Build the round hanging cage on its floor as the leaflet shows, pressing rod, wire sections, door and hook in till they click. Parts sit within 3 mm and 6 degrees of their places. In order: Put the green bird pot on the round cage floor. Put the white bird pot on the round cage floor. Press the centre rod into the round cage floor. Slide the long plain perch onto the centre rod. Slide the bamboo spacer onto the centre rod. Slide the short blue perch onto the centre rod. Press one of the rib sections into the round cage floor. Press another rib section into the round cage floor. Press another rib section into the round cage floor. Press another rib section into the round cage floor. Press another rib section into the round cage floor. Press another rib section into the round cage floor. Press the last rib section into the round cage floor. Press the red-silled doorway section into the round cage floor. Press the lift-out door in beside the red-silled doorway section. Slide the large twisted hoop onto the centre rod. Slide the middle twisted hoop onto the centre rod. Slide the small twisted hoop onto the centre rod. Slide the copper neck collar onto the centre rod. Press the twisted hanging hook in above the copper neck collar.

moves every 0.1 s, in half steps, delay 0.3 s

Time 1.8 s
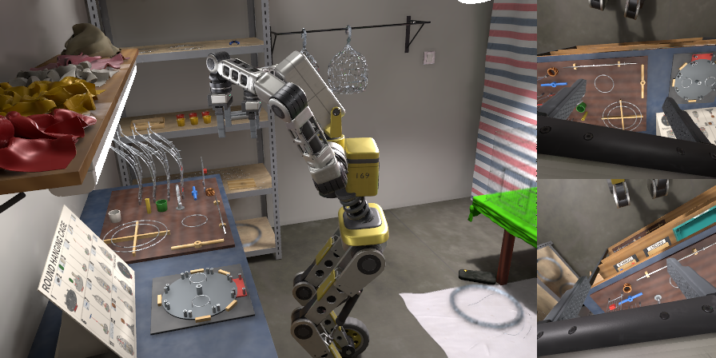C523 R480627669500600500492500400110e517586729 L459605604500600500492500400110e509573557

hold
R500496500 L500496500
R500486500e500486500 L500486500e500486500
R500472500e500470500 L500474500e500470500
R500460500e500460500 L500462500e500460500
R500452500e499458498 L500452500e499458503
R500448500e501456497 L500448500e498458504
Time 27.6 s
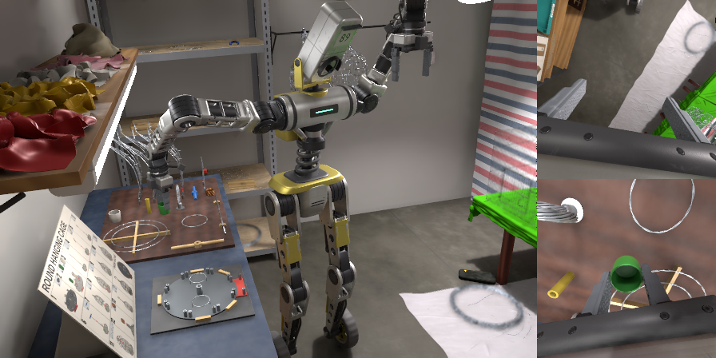C523 R394681624500600500563500422041e433580583 L604569598500600500589500545110e618537665

R545498386499526498500
R545498386500526500500e568490466
R544498385500526500500
R544496385499526498500
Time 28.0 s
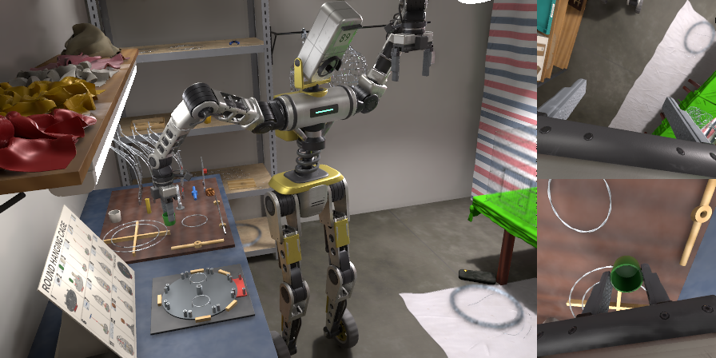C523 R404679599500600500550500413041e448572574 L604569598500600500589500545110e618537665

R545496386499526498500
R545498386500526500500
R544498385498526501500e565524477
R544498385497526499500e556526482
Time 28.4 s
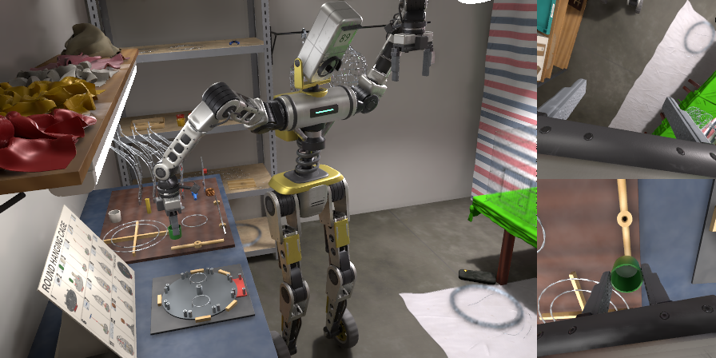C523 R414679574500600500532500405041e464572566 L604569598500600500589500545110e618537665

R545498386499526498500e550534483
R545498386500526500500e547540485
R544496385498526501500e537540488
R545498386498526501500e524544489
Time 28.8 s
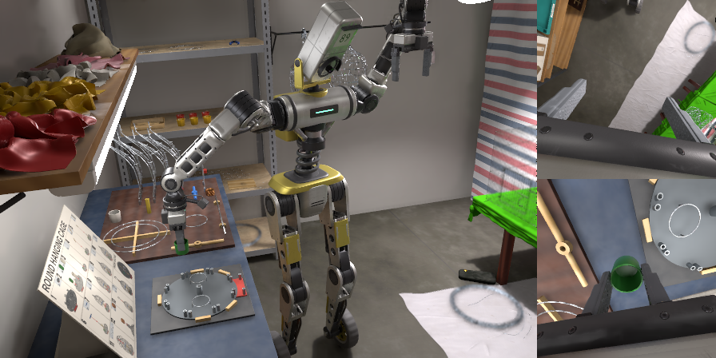C523 R424678549500600500514500401041e479578560 L604569598500600500589500545110e618537665

R545500386499528498500e510552490
R544508387499532498500e494564490
R539518395498534501500e480568493
R529532426498526501500
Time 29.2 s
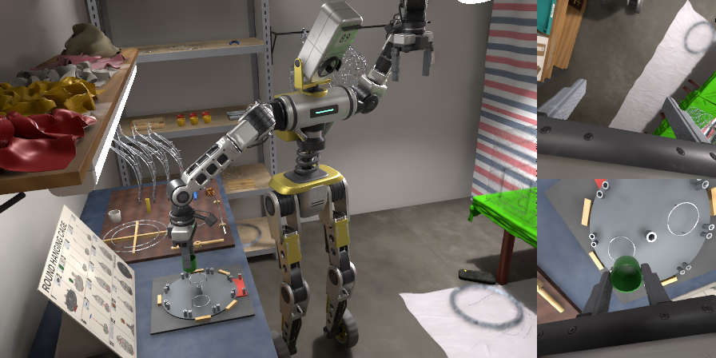C523 R434678524499600500495500400041e487587557 L604569598500600500589500545110e618537665

R514536460497516499500
R502524483497508499500
R499508494
hold
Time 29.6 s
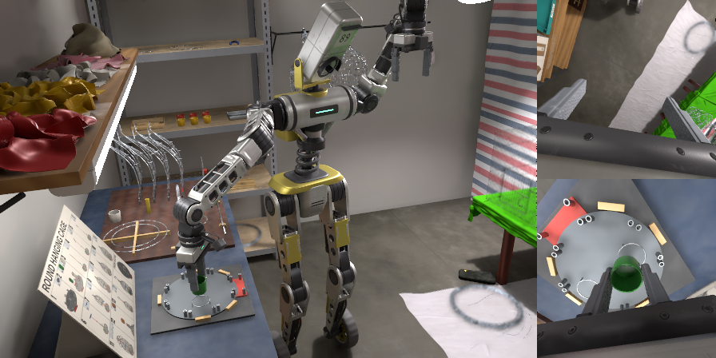C523 R443682503499600501473501404041e484602556 L604569598500600500589500545110e618537665

hold
R498502501499500498500
R498506501
R497512502
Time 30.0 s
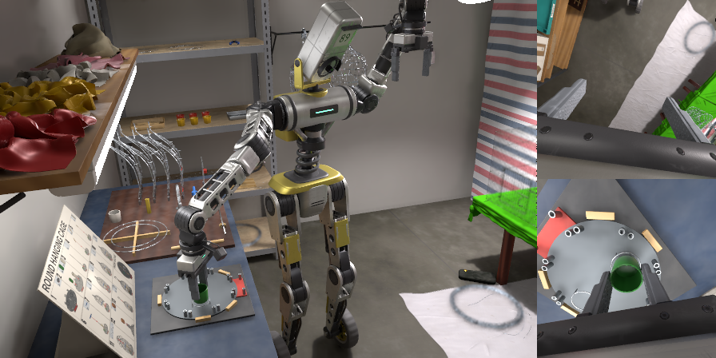C523 R443685501500600500470500405041e482605556 L604569598500600500589500545110e618537665

R498518501
R500522500
R500522500
R500514500
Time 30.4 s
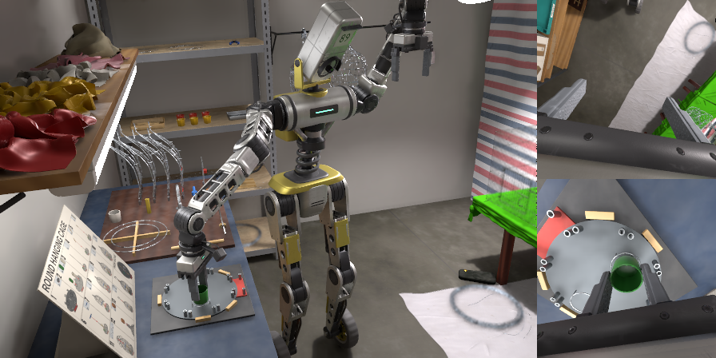C523 R443687501501600500470500405041e481606556 L604569598500600500589500545110e618537665

hold
R500500500
hold
R500500500500500500513
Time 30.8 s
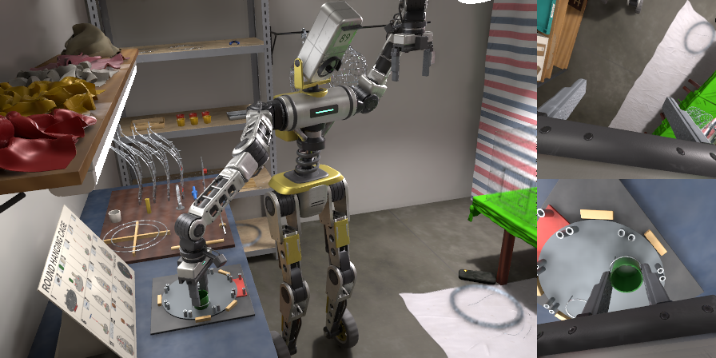C523 R443691501501600500470500405041e480609557 L604569598500600500589500545110e618537665

hold
hold
hold
R500496500
R498480504
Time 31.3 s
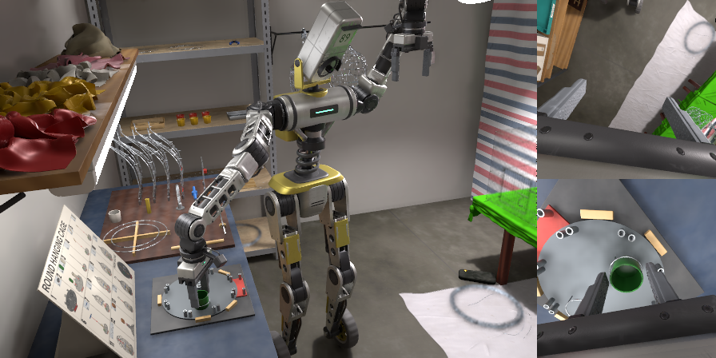C523 R443691501501600500470500405054e481609557 L604569598500600500589500545110e618537665

R493462511500502500500
R474462536501506502500e512454497 Le500500500
R452474562502508503500e511452498
R435488583502508503500e504456502
R426496596503510505500e492466502
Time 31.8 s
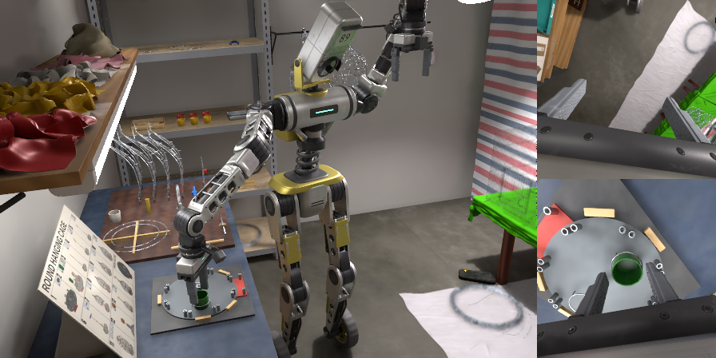C523 R442687502501600499469500405054e482606556 L604569598500600500589500545110e618537665

R422500600503512505500e481472504
R424500601503512505500e470478504
R424498601503512505500e466482506
R423498602503512505500e460488507
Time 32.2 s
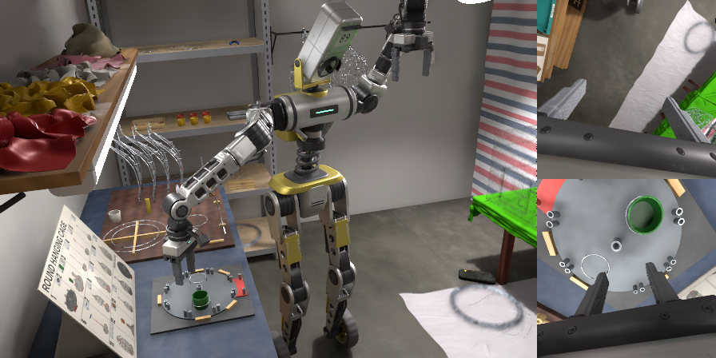C523 R429683519498600501463500407054e483596556 L604569598500600500589500545110e618537665

R422498600503512505500e452490509
R423500599503512505500e449496511
R424500601503512505500e443500514
R423498602504512507500e441500518
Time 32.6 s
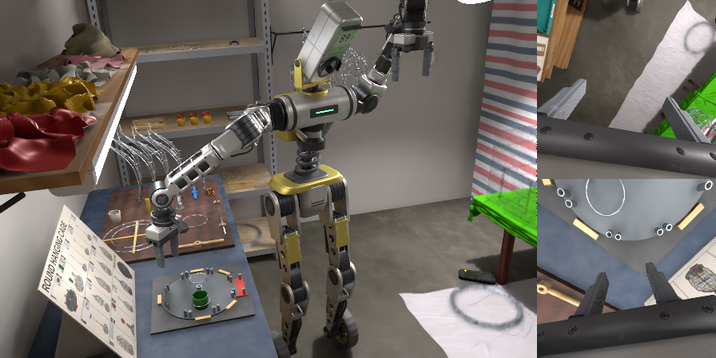C523 R412683541494600503455500411054e475592558 L604569598500600500589500545110e618537665

R424498601505510504500e437502522
R424500601505510504500e433506527
R422498600503512505500
R423498599503512505500
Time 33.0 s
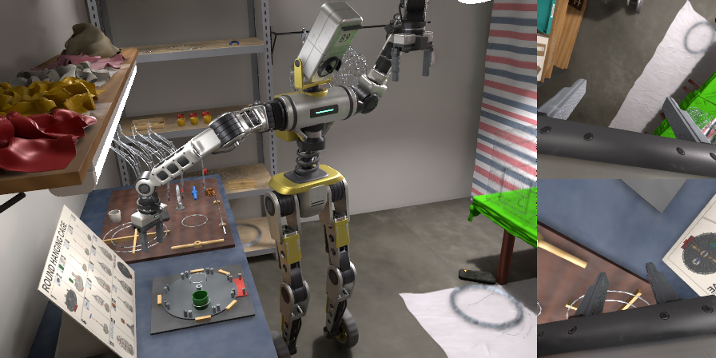C523 R396682563490599505447499415054e463591561 L604569598500600500589500545110e618537665

R424498601503512505500
R424498601503512505500
R423498602505512504500
R423500599505512504500
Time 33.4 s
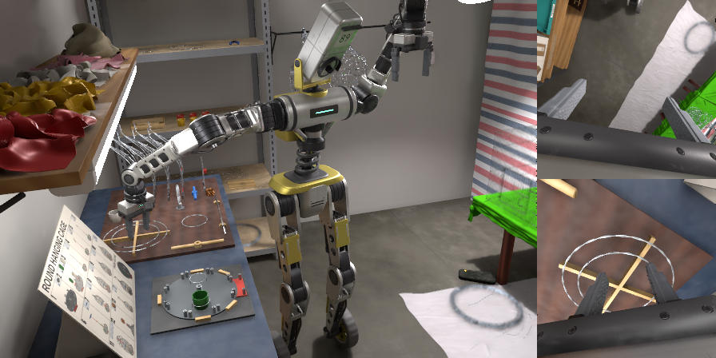C523 R379682585488599509440500420054e448594568 L604569598500600500589500545110e618537665

R424500601503512505500
R426498600503510505500
R429498594503510505500
R437498582503510505500
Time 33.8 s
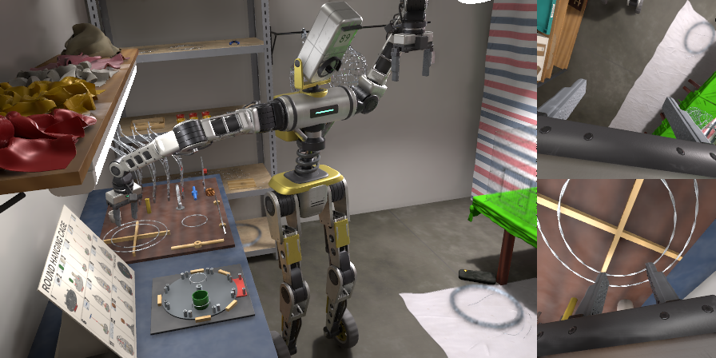C523 R362682607486598513433501426054e433599579 L604569598500600500589500545110e618537665

R454498561502508503500
R473500537502504503500
R487500514
hold
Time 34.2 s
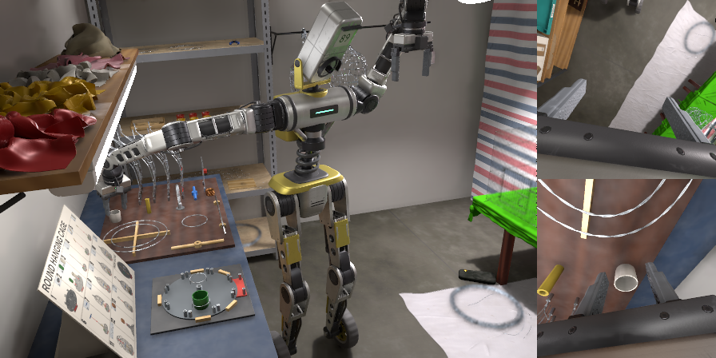C523 R347682628484597516427500431054e420604597 L604569598500600500589500545110e618537665

R500500500
hold
R500502500
R499516505
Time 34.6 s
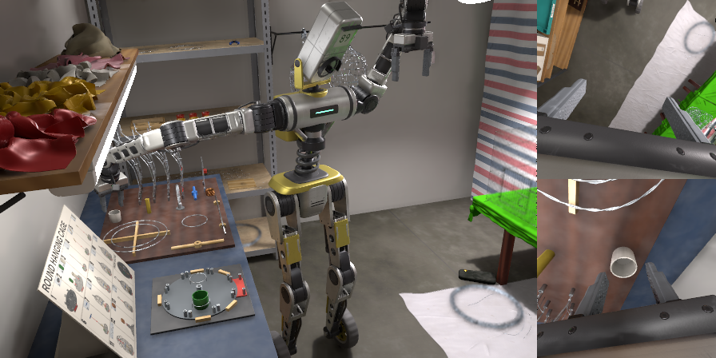C523 R343682633483597518426500433054e418605603 L604569598500600500589500545110e618537665

R497532511
R495540512
R496538509
R497524506
R499510503
